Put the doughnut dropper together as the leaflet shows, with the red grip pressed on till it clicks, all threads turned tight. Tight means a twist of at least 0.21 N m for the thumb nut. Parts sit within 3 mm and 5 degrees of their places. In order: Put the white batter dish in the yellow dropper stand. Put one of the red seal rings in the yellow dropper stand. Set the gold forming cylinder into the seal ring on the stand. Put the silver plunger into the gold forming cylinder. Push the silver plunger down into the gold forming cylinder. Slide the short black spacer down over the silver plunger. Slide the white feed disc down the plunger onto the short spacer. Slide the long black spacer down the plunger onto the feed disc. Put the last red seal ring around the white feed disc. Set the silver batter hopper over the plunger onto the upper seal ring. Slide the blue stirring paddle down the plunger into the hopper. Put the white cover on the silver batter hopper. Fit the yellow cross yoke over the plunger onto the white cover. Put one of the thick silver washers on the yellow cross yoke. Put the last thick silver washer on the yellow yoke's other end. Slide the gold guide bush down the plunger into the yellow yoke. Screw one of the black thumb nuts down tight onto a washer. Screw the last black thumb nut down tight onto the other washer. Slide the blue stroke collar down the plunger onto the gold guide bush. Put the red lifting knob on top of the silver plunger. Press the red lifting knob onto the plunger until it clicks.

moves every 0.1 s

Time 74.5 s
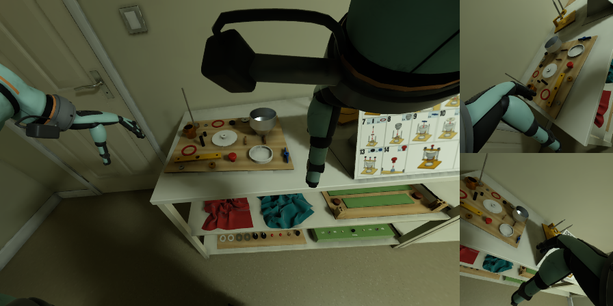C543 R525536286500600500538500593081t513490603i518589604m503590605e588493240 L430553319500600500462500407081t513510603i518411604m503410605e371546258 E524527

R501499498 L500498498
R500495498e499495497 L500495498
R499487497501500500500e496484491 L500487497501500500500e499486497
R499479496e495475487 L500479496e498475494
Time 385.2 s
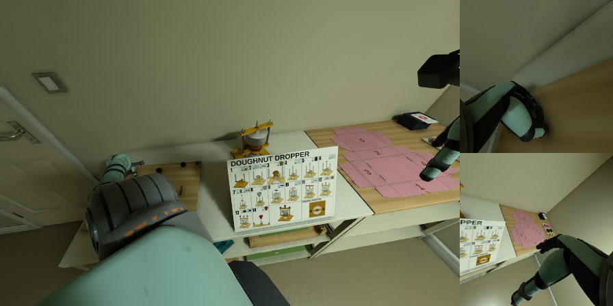C544 R577543290500600500578500562081t513490603i518589604m503590605e591491208 L361662385499600501560502420008t514476590i515447591m505463555e410595306 E552541

Lt500497499i501505498m500499498
hold
L501498499t500498499i501505499
L501495499
L500493499t499498499m500500501
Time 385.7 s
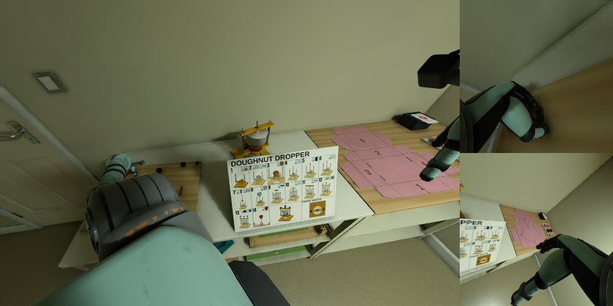C544 R577543289500600500578500562081t513490603i518589604m503590605e591491207 L362662385499600501560501420009t515476590i515447592m505462553e410595304 E552541

L500491498
L501489498i500504498
L501489498
L501491499
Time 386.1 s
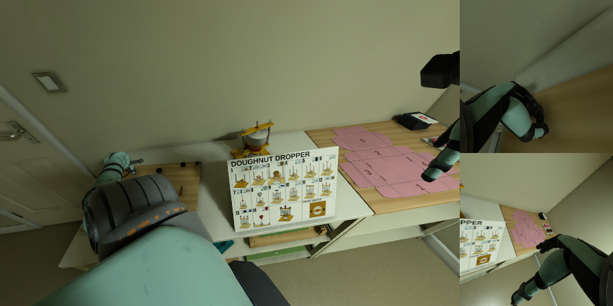C544 R577543289500600500578500562081t513490603i518589604m503590605e591491207 L362658384499600501560501420009t514476591i515447592m505462554e409594302 E552541

L500493500i501504498m500501501
L500496499
hold
hold
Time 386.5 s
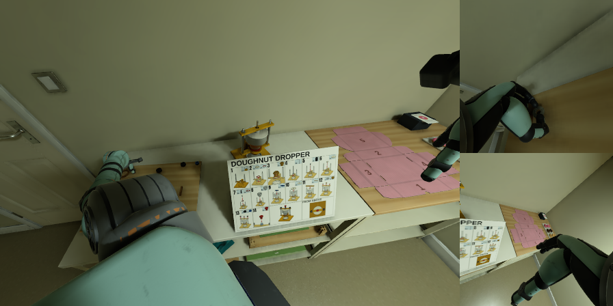C544 R577543289500600500578500562081t513490603i518589604m503590605e591491207 L362657384499600501560501420008t514476591i515447592m505463555e408594302 E552541

hold
L501504499
L500510499
L500509499
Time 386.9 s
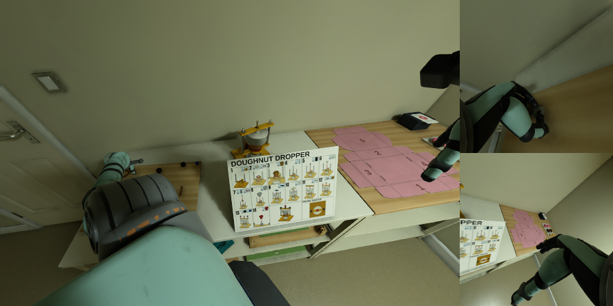C544 R577543289500600500578500562081t513490603i518589604m503590605e591491207 L361660384499600501560501420008t514476591i515447592m505463555e409595303 E552541

L501505499
hold
hold
L500499499t500499499i500503498
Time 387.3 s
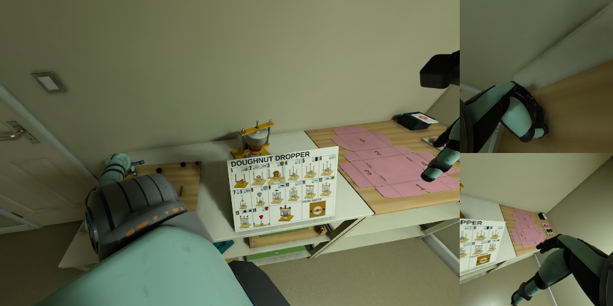C544 R577543289500600500578500562081t513490603i518589604m503590605e591491207 L362661384499600501560501420008t514476590i515447592m505463555e410595304 E552541

Lt500499500i500501500
Lt500501500i500499500
Lt500502500
Lt500503500i500498500
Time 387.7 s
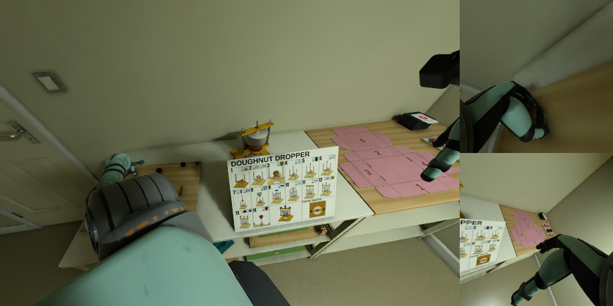C544 R577543289500600500578500562081t513490603i518589604m503590605e591491207 L362661385499600501560501420010t514477590i515447592m505463555e410595304 E552541

Lt500503500i500497500
Lt499506500i499493500m500500502
Lt500504500i499493500m500500505
Lt500503500m500500505
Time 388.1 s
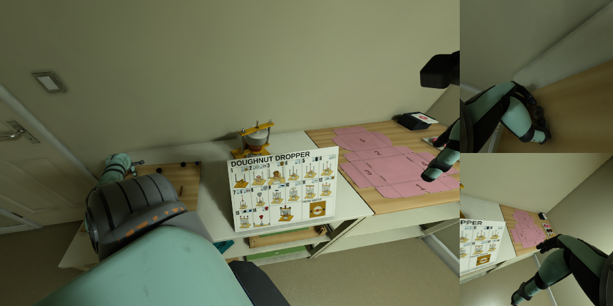C544 R577543289500600500578500562081t513490603i518589604m503590605e591491207 L362661384499600501560501420018t513482590i514440592m505463558e410595304 E552541

Lm500500505
hold
Lm500500502
hold
Lm500500501
L501496498
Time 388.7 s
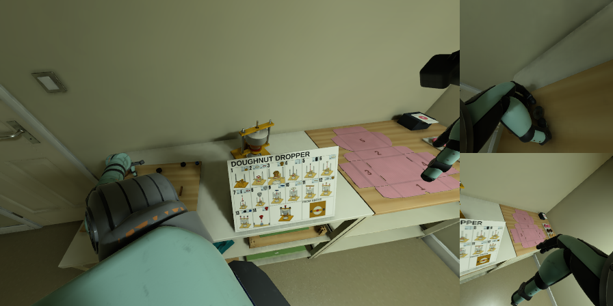C544 R577543289500600500578500562081t513490603i518589604m503590605e591491207 L362661384499600501560501420019t514483590i514438592m505463562e410595304 E552541

L501490498
L500484499
L500484499
L501487499
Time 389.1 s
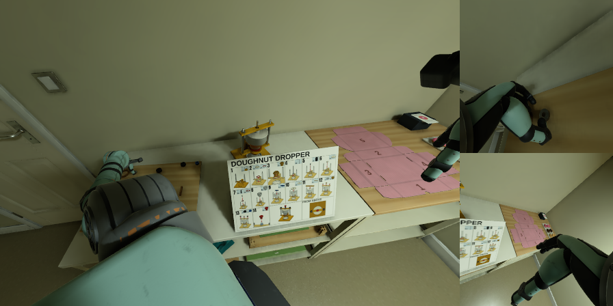C544 R577543289500600500578500562081t513490603i518589604m503590605e591491207 L361657384499600501560501420019t514483590i514438592m505463562e408594302 E552541

L501491499
L500494499
hold
hold
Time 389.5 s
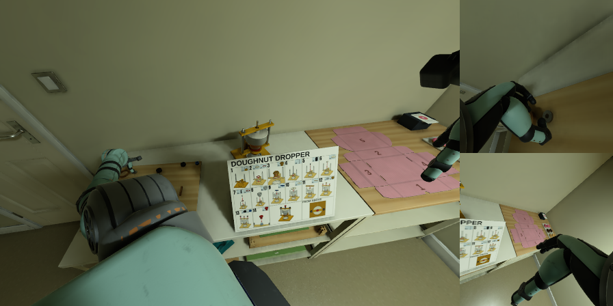C544 R577543289500600500578500562081t513490603i518589604m503590605e591491207 L362654384499600501560501420019t514483590i514438592m505463562e407593301 E552541

hold
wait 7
L501507499
L501515499
L500515499
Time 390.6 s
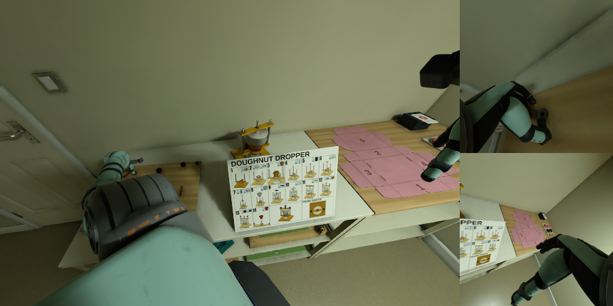C544 R577543289500600500578500562081t513490603i518589604m503590605e591491207 L362659385499600501560501420019t514483590i514438592m505463562e409594303 E552541

L500512498
L501508499
L501504499
hold
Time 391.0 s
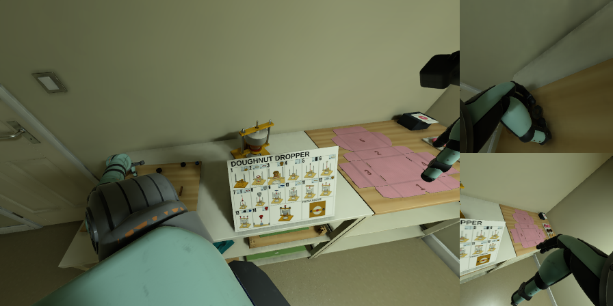C544 R577543289500600500578500562081t513490603i518589604m503590605e591491207 L361662385499600501560502420019t514483590i514438591m505463562e410595305 E552541

hold
hold
Lt500496501i500504501
hold
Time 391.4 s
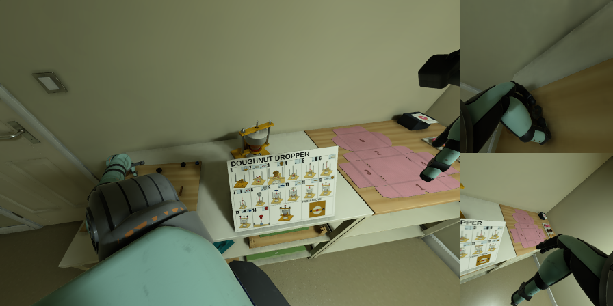C544 R577543290500600500578500562081t513490603i518589604m503590605e591491207 L361662385499600501560502420018t513482590i514440591m505463562e410595306 E552541

Lt501496501i501504501
Lt501497500i501505500
hold
Lt501498500i500505500
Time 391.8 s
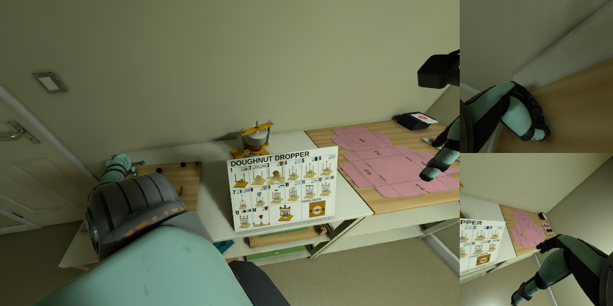C544 R577543290500600500578500562081t513490603i518589604m503590605e591491208 L361662385499600501560501420012t514479590i515444591m505463562e410595306 E552541

Lt501497501i500504501
L500501499i500504501
Lt501497501i501504501
Lt500499500i500501500
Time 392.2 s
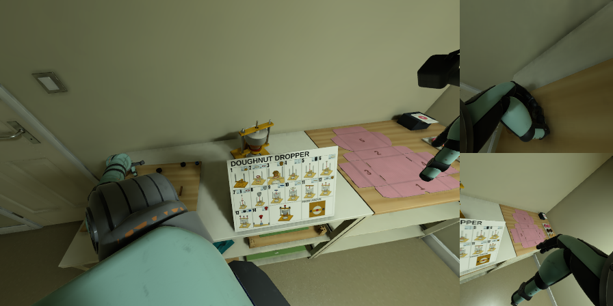C544 R577543290500600500578500562081t513490603i518589604m503590605e591491208 L361662385499600501560501420009t514477590i515448591m505463562e410595306 E552541

Lt500496498i500504498m500500498
Lt501492497i501507496m500500497
hold
Lt501491497i502509496m500500497
Lm500500497
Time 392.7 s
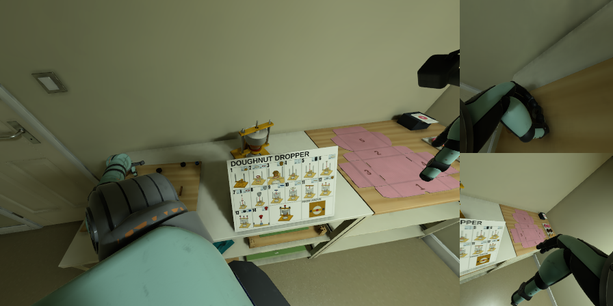C544 R577543290500600500578500562081t513490603i518589604m503590605e591491208 L361662385499600501560501420008t514476590i515447591m505463559e410595306 E552541

hold
Lm500500497
Lt500494498i500508497
Lt500495498i500507498m500500498
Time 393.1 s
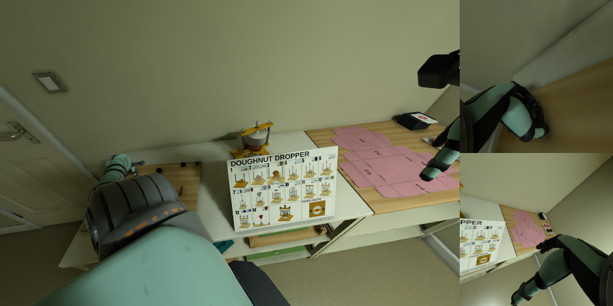C544 R577543290500600500578500562081t513490603i518589604m503590605e591491208 L361662385499600501560501420008t514476590i515447591m505463555e410595306 E552541

Lt500496498i500506498m500500498
Lt500496499
Lt500497499i501505499m500499498
hold
L500500499i501504499
L500497499t500498499
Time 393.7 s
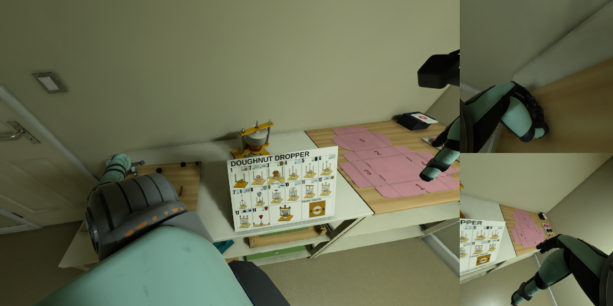C544 R577543290500600500578500562081t513490603i518589604m503590605e591491207 L361662385499600501560501420009t514476590i515447591m505462553e410595306 E552541

L500494499m500500501
L500492499
L501490498
L501488498500500500500
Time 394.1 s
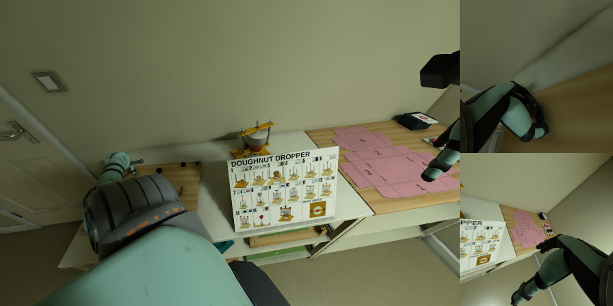C544 R577543289500600500578500562081t513490603i518589604m503590605e591491207 L362659384499600501560501420009t514476590i515447592m505462554e410595303 E552541

L501490498m500500501
L501492499
hold
L500497499
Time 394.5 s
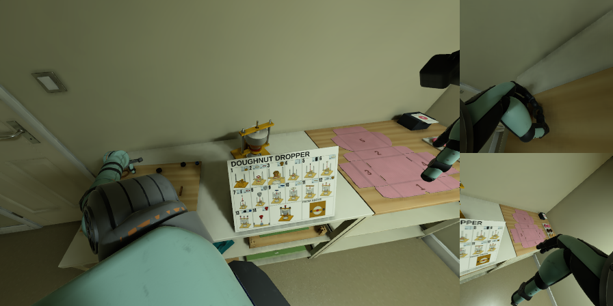C544 R577543289500600500578500562081t513490603i518589604m503590605e591491207 L362657384499600501560501420009t514476591i515447592m505462554e408594302 E552541

hold
hold
hold
L509488501500504500500
L519478503500508500500
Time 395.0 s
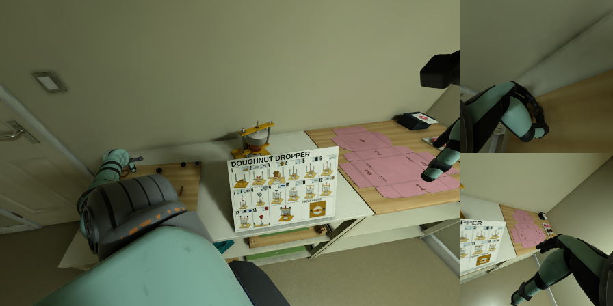C544 R577543289500600500578500562081t513490603i518589604m503590605e591491207 L364654385499600501556501417009t514476591i515447592m505462554e408594300 E552541

L527476505500512500500
L534476508500516499500
L541477510500517499500
L545478512500518500500e500500499
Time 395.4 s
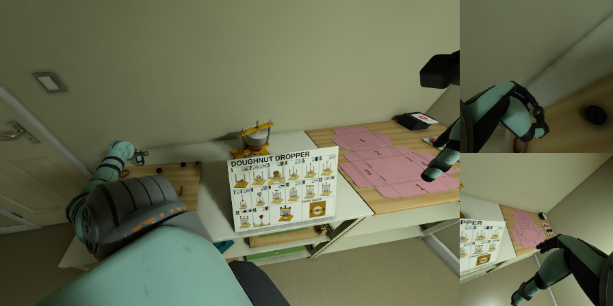C544 R577543289500600500578500562081t513490603i518589604m503590605e591491207 L380644389499600501536501407009t514476591i515447592m505462554e405593296 E552541

L547478513500518500500
L548478513500518499500
L548478513500518499500
L548478513500518499500
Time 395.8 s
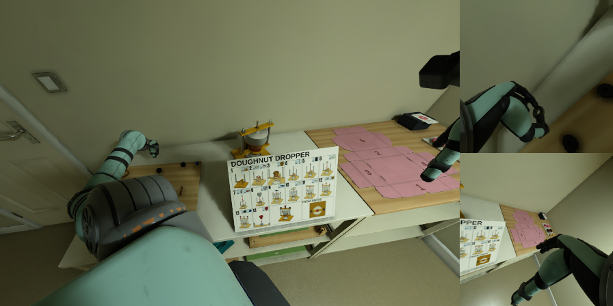C544 R577543289500600500578500562081t513490603i518589604m503590605e591491207 L401636396499600501509501400009t514476591i515447592m505462554e405592298 E552541

L548478513500518499500
L548478513500518499500
L548478513500518500500
L548477513500518500500
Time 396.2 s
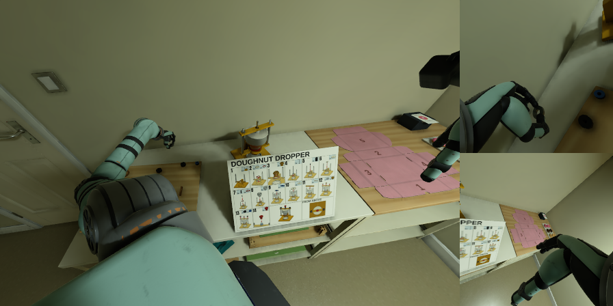C544 R577543289500600500578500562081t513490603i518589604m503590605e591491207 L422627402499600501482501402009t514476591i515447592m505462554e406588305 E552541

L548478512500517499500
L548480511500517499500e513496524
L548481509500514499500
L549482508500510499500
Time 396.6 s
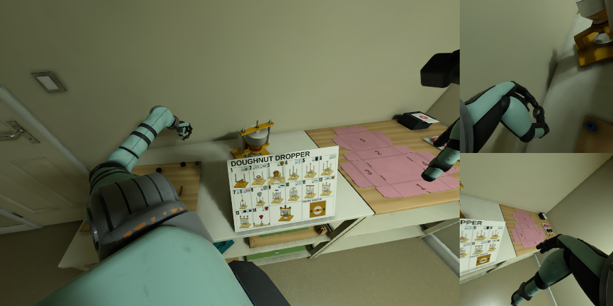C544 R577543289500600500578500562081t513490603i518589604m503590605e591491206 L443618407500600501460501408009t514476591i515447592m505462554e411585316 E552541

L550484507500507500500
L551485506500505500500
L551486505500505499500
L550487504501504499500
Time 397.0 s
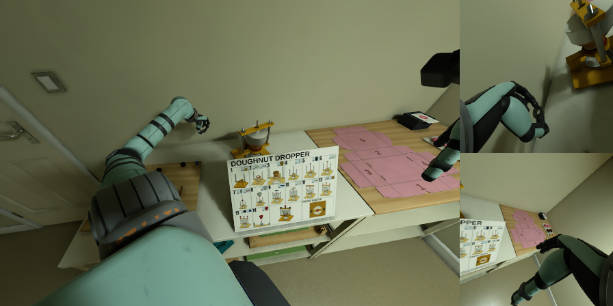C544 R577543289500600500578500562081t513490603i518589604m503590605e591491206 L466613411500600500453500412009t514476591i515447592m505462554e418581326 E552541

L550487504501504499500e525498521
L551487505500504499500e529498522
L551487505500504499500e531497522
L551487504500504499500e533498521
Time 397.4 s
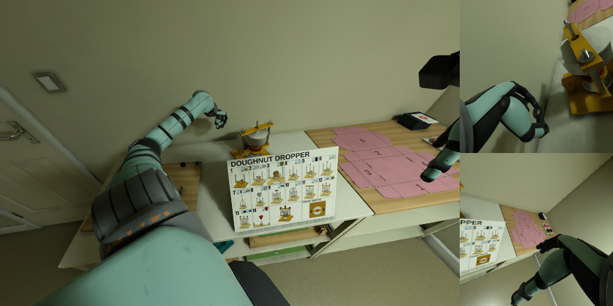C544 R577543289500600500578500562081t513490603i518589604m503590605e591491207 L489609414500600500448500415009t514476591i515447592m505462554e430580336 E552541

L551486504500504500500e537498520
L551486504501504500500
L551487504501504499500
L551488504500504499500
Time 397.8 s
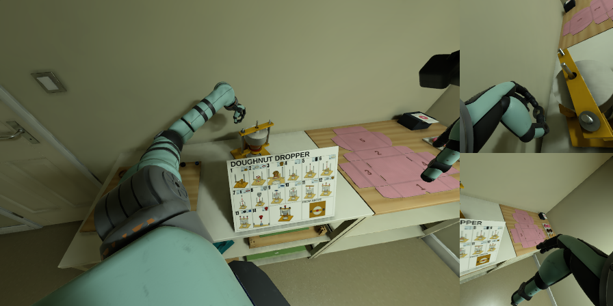C544 R577543289500600500578500562081t513490603i518589604m503590605e591491206 L511604417500600500443500418009t514476591i515447592m505462554e447579344 E552541

L551488504500505499500
L551489503501505499500
L549492502501506499500
L544495501501506500500
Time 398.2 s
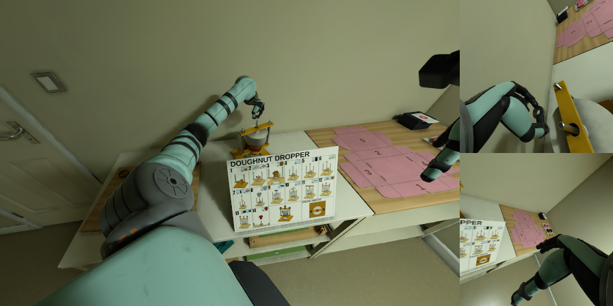C544 R576543289500600500578500562081t513490603i518589604m503590605e590491206 L533600419500600500436500423009t514476591i515447592m505462554e467576349 E552541

L534497499501505500500
L522499498500505499500
L512499498
L507499498501501500500
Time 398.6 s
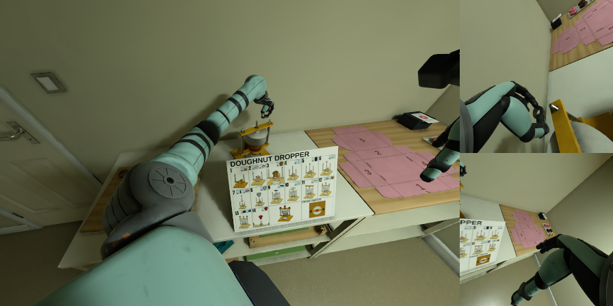C544 R576543289500600500578500562081t513490603i518589604m503590605e590491206 L542600419501600500432501427009t514476591i515447592m505462554e478573349 E552541

L503499498501501500500
L501498498
hold
hold
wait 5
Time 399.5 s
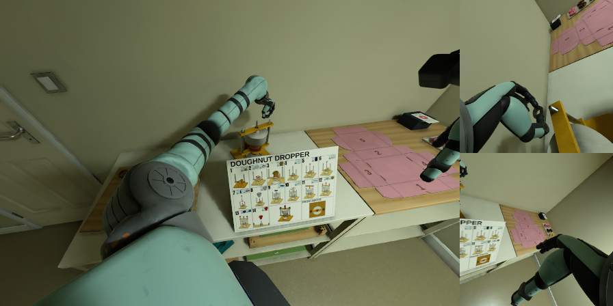C544 R576543289500600500578500562081t513490603i518589604m503590605e590491206 L543600419501600501431501427009t514476591i515447592m505462554e479574349 E552541

L499498498
L498497498
hold
hold
L500498498
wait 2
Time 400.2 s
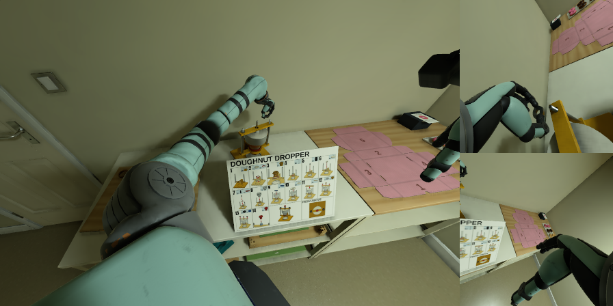C544 R576543289500600500578500562081t513490603i518589604m503590605e590491206 L543600419501600501431501427009t514476591i515447592m505462554e478574349 E552541

hold
hold
L503499495496500501500
L507501492492500501500
L508501491493500500500
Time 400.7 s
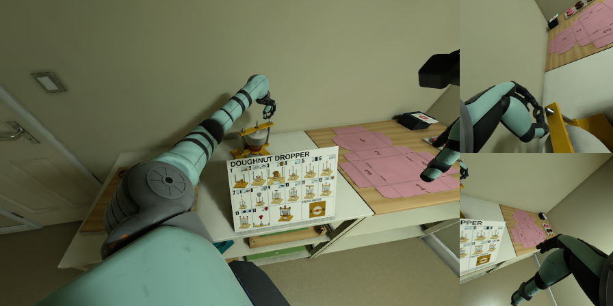C544 R576543289500600500578500562081t513490603i518589604m503590605e590491206 L545601417500600493431495428009t514476591i515447592m505462554e481572349 E552541

L507500492494500500500
L503499495496500501500
L502499496498500500500
L501500497499500500500
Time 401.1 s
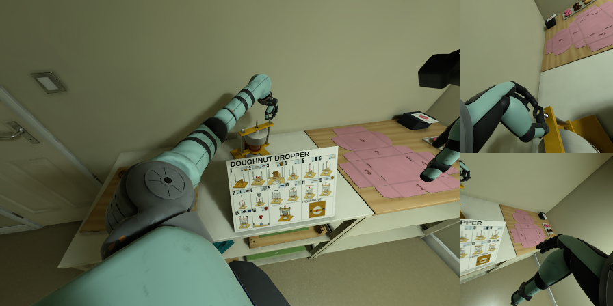C544 R576543289500600500578500562081t513490603i518589604m503590605e590491206 L546602415500599488431491428009t514476591i515447592m505462554e484571349 E552541

L499501498
L499502498
L500502498
L500502498
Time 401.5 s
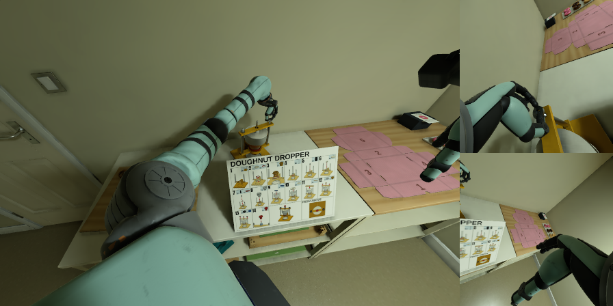C544 R576543289500600500578500562081t513490603i518589604m503590605e590491206 L546604415500599488431491428009t514476591i515447592m505462554e485571349 E552541

L499501498
L499500498
hold
hold
hold
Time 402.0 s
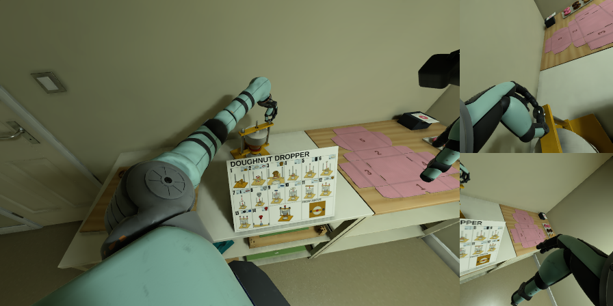C544 R576543289500600500578500562081t513490603i518589604m503590605e590491206 L546604415500599488431491428009t514476591i515447592m505462554e485572349 E552541

L500502498
L500506498
L500506498
L499503498
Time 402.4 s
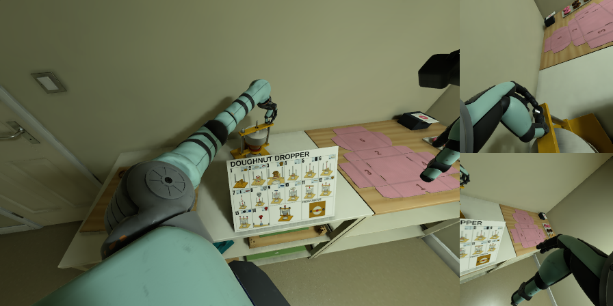C544 R576543289500600500578500562081t513490603i518589604m503590605e590491206 L546607415500599488431491428009t514476591i515447592m505462554e485573348 E552541

L499500498
hold
hold
Lt500499500i500502499
Lt501500500i500501500
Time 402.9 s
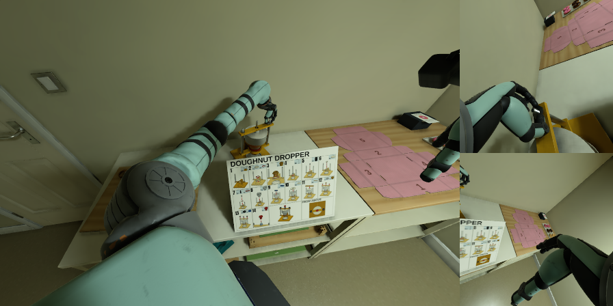C544 R576543289500600500578500562081t513490603i518589604m503590605e590491206 L546608415500599488431491428009t514476591i515447592m505462554e485573348 E552541

Lt500501500i500499500
Lt500502500i500498500
Lt499503500i500497500
Lt499504500i499495500m500500501
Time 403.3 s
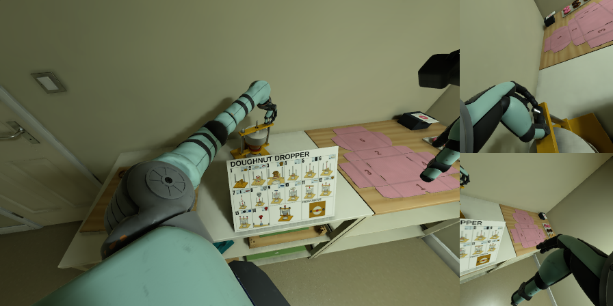C544 R576543289500600500578500562081t513490603i518589604m503590605e590491206 L546608415500599488431491428012t514478591i515445592m505462555e485573348 E552541

Lt499504500i499494500m500501504
Lm500501506
hold
Lm500500504
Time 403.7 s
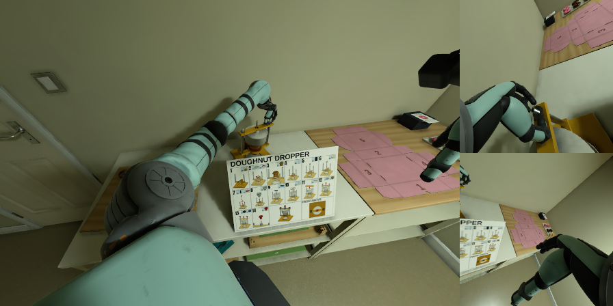C544 R576543289500600500578500562081t513490603i518589604m503590605e590491206 L546608415500599488431491428018t514482591i514440592m505463560e485573348 E552541

hold
hold
Lm500500501
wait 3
L500494498
L500487498
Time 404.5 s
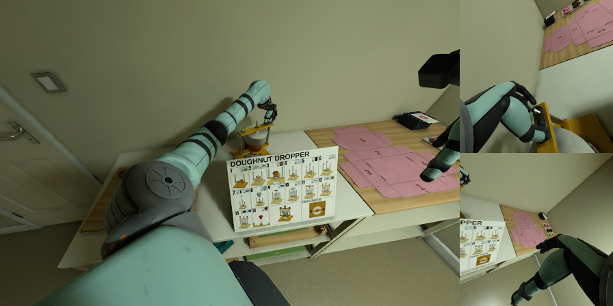C544 R576543289500600500578500562081t513490603i518589604m503590605e590491206 L546607415500599488431491428018t513482591i514440592m505463562e485573348 E552541

L500484498
L499486498
L499490498
L500493498
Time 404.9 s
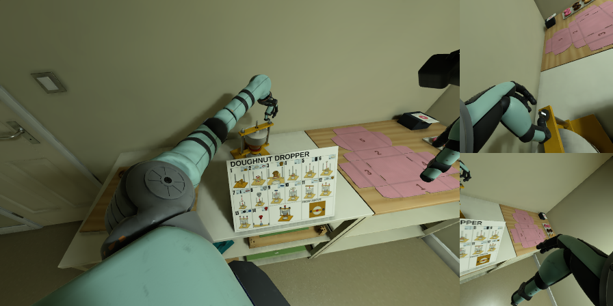C544 R576543289500600500578500562081t513490603i518589604m503590605e590491206 L546602415500599488431491428018t513482591i514440592m505463562e485571349 E552541

L500495498
hold
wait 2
Lt500501501i499499502
Lt501505507i499493508m499499510
